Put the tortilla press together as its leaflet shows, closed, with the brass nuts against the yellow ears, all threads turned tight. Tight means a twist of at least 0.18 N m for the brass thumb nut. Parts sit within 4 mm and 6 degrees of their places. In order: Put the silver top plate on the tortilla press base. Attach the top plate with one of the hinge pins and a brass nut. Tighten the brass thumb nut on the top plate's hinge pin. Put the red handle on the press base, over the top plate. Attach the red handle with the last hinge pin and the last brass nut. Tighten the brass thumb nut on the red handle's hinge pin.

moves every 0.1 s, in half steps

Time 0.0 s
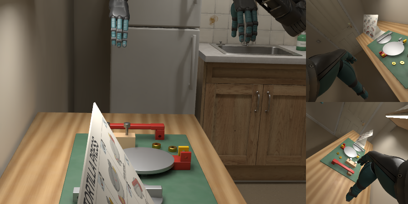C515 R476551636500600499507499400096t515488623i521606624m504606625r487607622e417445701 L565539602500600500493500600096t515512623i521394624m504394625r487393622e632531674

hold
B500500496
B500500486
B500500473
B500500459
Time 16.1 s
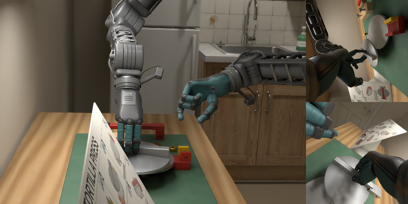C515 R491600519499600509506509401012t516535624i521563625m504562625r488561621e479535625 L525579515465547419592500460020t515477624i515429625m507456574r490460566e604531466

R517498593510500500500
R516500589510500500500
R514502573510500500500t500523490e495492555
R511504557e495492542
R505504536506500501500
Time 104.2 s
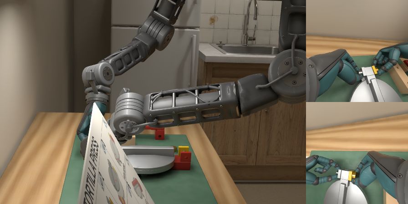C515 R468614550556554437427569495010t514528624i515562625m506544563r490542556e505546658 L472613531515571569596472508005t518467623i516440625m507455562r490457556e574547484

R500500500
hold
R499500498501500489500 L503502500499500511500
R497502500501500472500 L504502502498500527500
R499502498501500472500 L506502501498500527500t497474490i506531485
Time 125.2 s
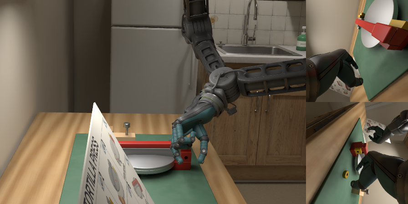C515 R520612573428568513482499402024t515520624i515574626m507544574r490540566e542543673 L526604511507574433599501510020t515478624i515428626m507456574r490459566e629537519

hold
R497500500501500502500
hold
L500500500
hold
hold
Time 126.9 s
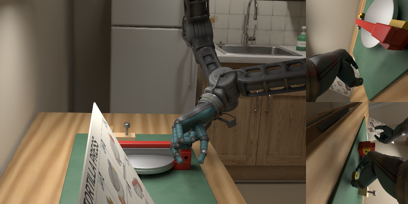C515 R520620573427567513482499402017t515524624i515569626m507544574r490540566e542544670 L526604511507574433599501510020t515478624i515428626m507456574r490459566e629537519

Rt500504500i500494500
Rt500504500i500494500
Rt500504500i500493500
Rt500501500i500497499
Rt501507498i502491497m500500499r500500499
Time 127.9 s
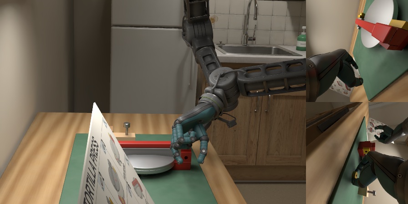C515 R519620573427567513482499402011t515527624i516562625m507544570r490540561e542544670 L526604511507574433599501510020t515478624i515428626m507456574r490459566e629537519

Ri502484495m500500497r500500497
hold
R500496500m500500497r500501497 L496498505498506501500
R500488500 L492494516498514501500
R499476506m500500497r500501498 L485488532498528501500
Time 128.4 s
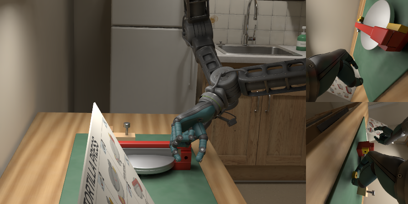C515 R520619573427567513482499402011t515528624i516562625m507544566r490541557e542544670 L524603514501573432600501503020t515478624i515428626m507456574r490459566e629537518

R497464515496502498500 L476484547498544504500
R490458536488502497500m500501497r500501499 L470482559498556504500
R482456562478504494500e461456571 L468480563498560504500e492498435
R475456585471506492500e448438586 L466482564498560504500e484500434
R472456598467508490500e443422590 L467486561498560504500e477504434
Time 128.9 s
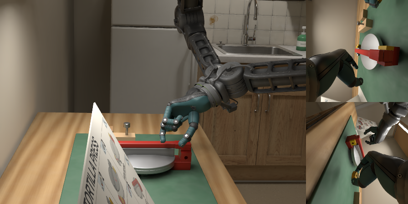C515 R516608588431572503478483404011t515528624i516562625m507545563r490542556e535535685 L515598530464571439588504453020t515478624i515428626m507456574r490459566e628536504

R473456605466508489500e440412585 L467488561498560504500e467506435
R471456606464508490500e435406573 L466490560498560504500e456508430
R471458606464508490500 L464492558498560504500e442508426
R473460602465510491500 L464492558498560504500e427508423
R478468586471508492500 L463494557498560504500e409508419
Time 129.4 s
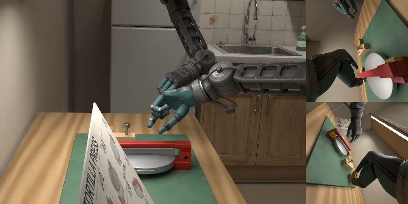C515 R509596615438577484468457415011t515528624i516562625m507545563r490542556e519510704 L505595548434567466550505414020t515478624i515428626m507456574r490459566e615539486

R486478559479506493500 L463494557498560504500e390504418
R490488533488504497500 L463494554498560504500
R495494514494502499500 L464496551498556504500
L464500548500554503500
L465502550498552501500e361474459
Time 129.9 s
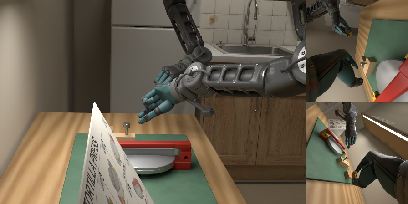C515 R507594622439577479466451420011t515528624i516562625m507545563r490542556e514502706 L496594563423564503500504400020t515478624i515428626m507456574r490459566e583537468

L463504547498550501500e358466471
L466504547498550501500e351454482
L464502545500550503500e338438494
L466502541500544503500
L472504532497534502500
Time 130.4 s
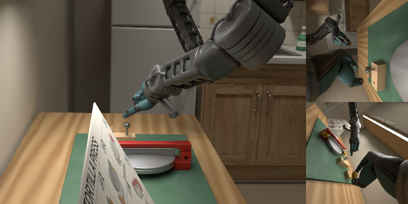C515 R507594621439577479466451420011t515528624i516562625m507545563r490542556e515503706 L487595576428561533459502409020t515478624i515428626m507456574r490459566e545524464

L483502521497522500500
L493502511499510498500
hold
hold
L500498500
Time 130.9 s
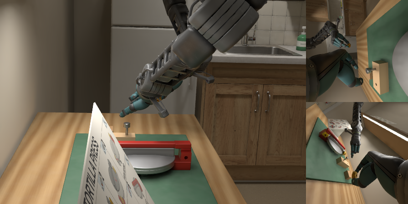C515 R507594621439577479466451420011t515528624i516562625m507545563r490542556e514503706 L486595578431562538453501412020t515478624i515428626m507456574r490459566e533517467

hold
hold
L500518500500502500500
L503536500
L504538502
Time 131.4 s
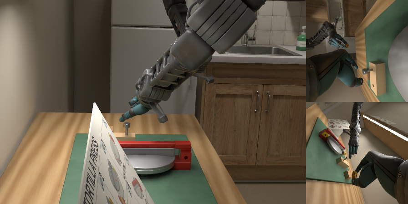C515 R507594621439577479466451420011t515528624i516562625m507545563r490542556e514503706 L486600578431562538452501412020t515478624i515428626m507456574r490459566e532518468

L504530502
L500522500
L499516498
L500510500
hold
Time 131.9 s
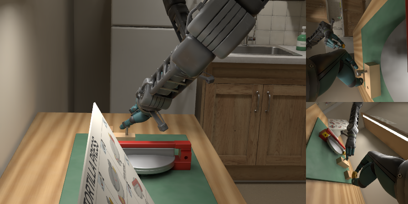C515 R507594621439577479466451420011t515528624i516562625m507545563r490542556e514503706 L486604578431562538452501412020t515478624i515428626m507456574r490459566e533521471

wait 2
Lt500496501i500506500
hold
Lt500496500i500506499
Lt499495500i500506500
Lt499495500i500505500
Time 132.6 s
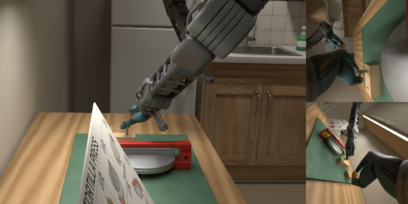C515 R507594621439577479466451420011t515528624i516562625m507545563r490542556e514503706 L486604578431562538452501412012t515473624i515436625m507456574r490459566e533521471

Lt500495500i501505500
Lt500495500i501506500
Lt501495498i501506498
Lt501487496i502514495m500500498r500500497
L500500500t502479492i503520491m500500497
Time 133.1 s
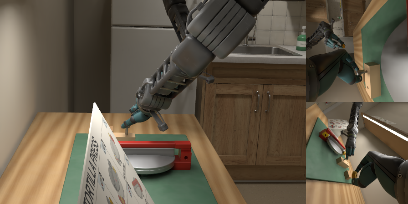C515 R507594621439577479466451420011t515528624i516562625m507545563r490542556e514503706 L486604578431562538452501412007t515470624i516440625m507456574r490459566e533521471

Lt502478493i503520492r500500497
Li504520492m500500497r500500497
Lt502479493m500500497
Rt503518495r500501499 Lm500500497r500500497
Li502521492m500500497r500500497
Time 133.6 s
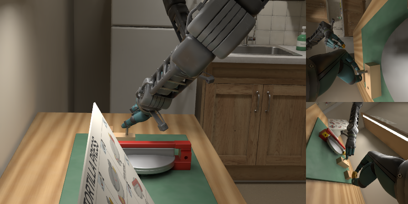C515 R507594621439577479466451420011t515528624i516562625m507545563r490543556e514503706 L487604578432562538452501412006t515469624i518440625m507456569r490459561e533521471

L499498498
L499492498500500500500m500500497r500499497
L499482498
L499470498t502479492i500521491m500500497
L499458498m500499498r500499499
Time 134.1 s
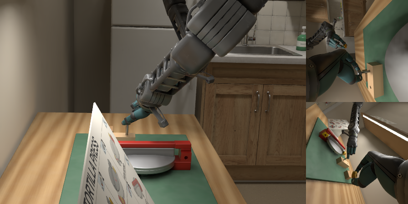C515 R507594621439577479466451420011t516528624i516562625m507545563r490543555e514503706 L487601578432562539452501412006t516469624i518440626m507456565r490458557e533519469

L500448497
L505446494504494495500
L510452487507486487500
L519464475510476477500
L524474466514468469500
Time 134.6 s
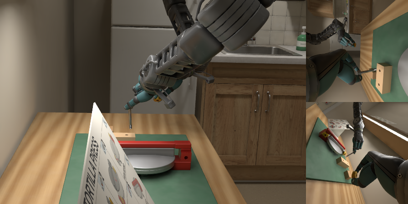C515 R507594621439577479466451420011t516528624i516562625m507545563r490543555e514503706 L489588575434567534461509408006t516469624i515440625m507455563r490458556e538516462

L529482459517462464500
L530484457518460461500
L531488455518460461500
L528494455519460462500
L528500455518460461500
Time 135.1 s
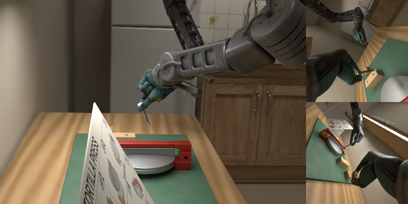C515 R507594621439577479466451420011t516528624i516562625m507545563r490543555e514503706 L497585563450583525503531405006t516469624i516440625m507455563r490458556e562521454

L528504455518458461500
Rt501517495 L527508453518458461500
L530510454518460461500
R502502493497500500500 L527510453517460464500
R507506479490502497500 L527510453517460464500
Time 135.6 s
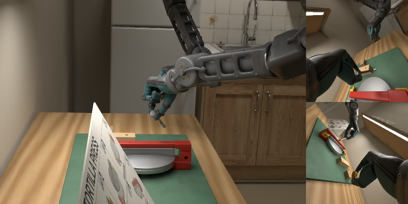C515 R507594621439577479466451420011t516528624i516562625m507545563r490543555e515503706 L505587551474593525549536421006t516469624i516440625m507455563r490458556e583522453

R512510460482504494500 L529512452518460461500
R516514439473506491500 L527510451518458461500
R520518428466508489500 L529512452518458461500
R525520422463508488500 L530514454518460461500
R523520419463508488500 L529518452518460461500
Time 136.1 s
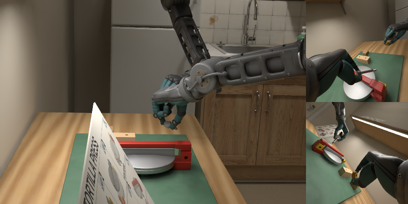C515 R512598605444574463457436437011t516528624i516562625m507545563r490543555e523517700 L514591539497593536585521452006t516469624i516440625m507455563r490458556e597518452

R524520420463508488500 L530524451518460461500
R524522420463510488500 L530530451516460462500
R524522420463510488500 L527530451516460462500
R524520420463508488500 L530532451518460461500
R524520420463508488500 L530532451518460461500
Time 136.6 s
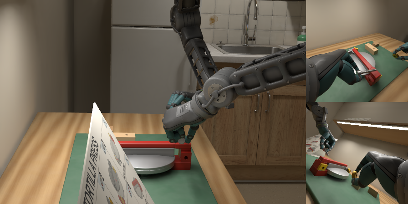C515 R519604582448563443445424466011t516528624i516562625m507545563r490543555e532536684 L522598526514584553599492488006t516469624i516440625m507455563r490458556e604512450

R524522420463508488500 L527534456514464466500
R525522422465508487500 L522538463512472473500
R520518434469506489500 L514544476509482483500
R513512452478504492500 L507548487504492492500
R506508472489502496500 L502542496
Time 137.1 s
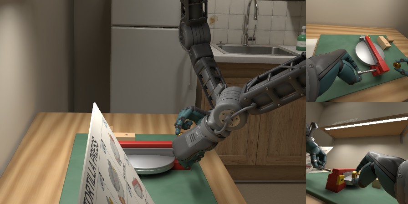C515 R524608563449549429436423493011t516528624i516562625m507545563r490543555e539548664 L527608518518575564595471507006t516469624i516440625m507455563r490458556e604512451

R504504492496502498500 L500532500
R502502499 L499520498
hold
hold
hold
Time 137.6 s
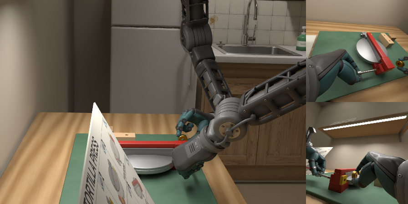C515 R525609562449548429436424495011t516528624i516562625m507545563r490543555e540548662 L527613518518575564595471507006t516469624i516440625m507455563r490458556e603514452

hold
hold
L501500504506500501500t501479493m500500499r500499499
L501502507510498500500
L498502504
L498500501503500500500
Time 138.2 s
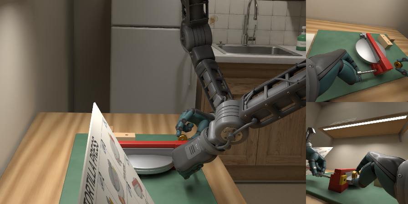C515 R525609562449548429436424495011t516528624i516562625m507545563r490543555e540548662 L527613519518572567595470507006t514469624i516440625m507455562r490457555e602515451

L500500500
hold
hold
hold
R499510493500498500500 L500500503503498500500
R499520483 L499500506503496500500
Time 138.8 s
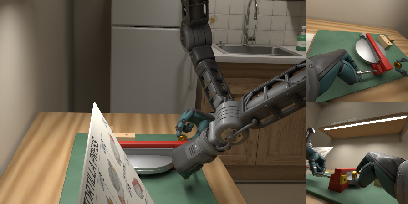C515 R525609561449548429436424494011t516528624i516562625m507545563r490543555e540549661 L527613520517571568595470507006t514469624i516440625m507455562r490457555e601514451

R498524478502496499500 L499500506
R500522480 L499500506500498500500
R500516490502498499500 L499500508t504479493
L500500510
hold
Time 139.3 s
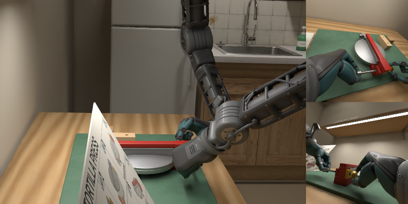C515 R525614557451549428435424492011t516528624i516562625m507545563r490543555e540550656 L527613521516571569595470508006t515469624i516440625m507455562r490457555e602516452

hold
hold
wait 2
R501500494
R501498489503502500500 L500498503498502501500
R501498484 L500498503498502504500
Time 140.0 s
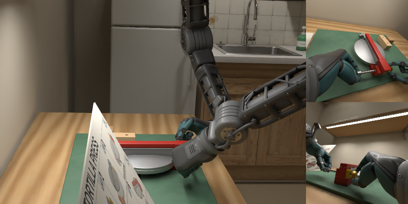C515 R525614557451550429435424492011t516528624i516562625m507545563r490543555e540550656 L527613522516571568595471508006t515469624i516440625m507455562r490457555e602516453

R500500487 L501498504499500508500
R500500490 L502500506499500516500
R502500493 L505500506498500524500
L505498506498500530500
L505498506497500532500
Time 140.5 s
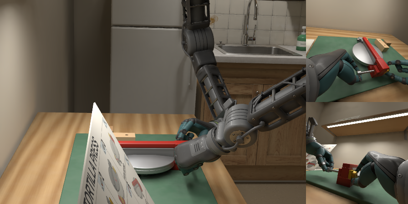C515 R525614554450550429435424492011t516528624i516562625m507545563r490543555e541551654 L527613523504574567599487508006t515469624i516440625m507455562r490457555e604515453

R499498498 L502500506497500532500
L504500505497500532500
L505500506499500531500
L505500506498500527500
L501500504499500516500
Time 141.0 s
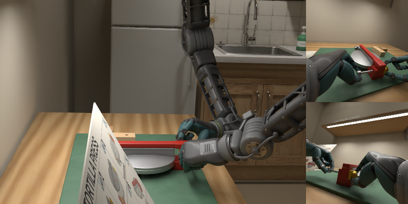C515 R525614554450550429435424492011t515528624i516562625m507545563r490543555e541551654 L527613525483573566598516508006t515469624i516440625m507455562r490457555e604516453

hold
hold
hold
L500498510499498506500
Rt501517495 L500498520498498514500
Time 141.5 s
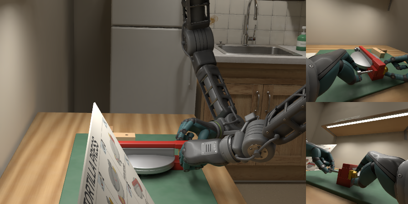C515 R525614554450550429435424492011t515528624i515562625m507545563r490543555e541551654 L527613526479573566598520509006t515469624i516440625m507455562r490457555e604517454

L502500526499500518500
L500500523499502521500
L501502524498502524500
L503504520498500527500
L503502508498500530500e494522515
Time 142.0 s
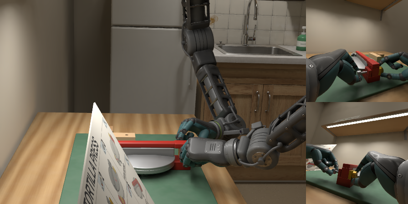C515 R525614554450550429435424492011t514528624i516562625m507545563r490543555e541551654 L527613531465568564591540508006t515469624i516440625m507455562r490457555e605523459

L503500508499500528500e491522515
L503500508498500527500
L503500508497500522500
L501500504500500513500
hold
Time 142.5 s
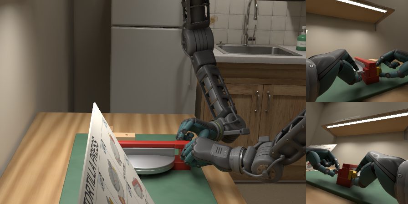C515 R525614554450550429435424492011t514528624i516562625m507545563r490543555e541551654 L527613533451560563581558507006t515469624i516440625m507455562r490457555e604528463

hold
hold
L501500504499500506500
L501500507499500511500
L502502509498500517500
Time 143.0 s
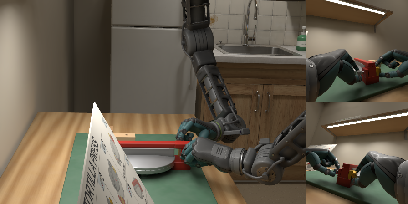C515 R525614554450550429435424492011t514528624i516562625m507545563r490543555e541551654 L527613533449558563578562507006t515469624i516440625m507455562r490457555e604529464

L502502509499500518500
L502502509499500518500t505479493
L502502509499500518500
L502502506499500521500
L502502506499500521500
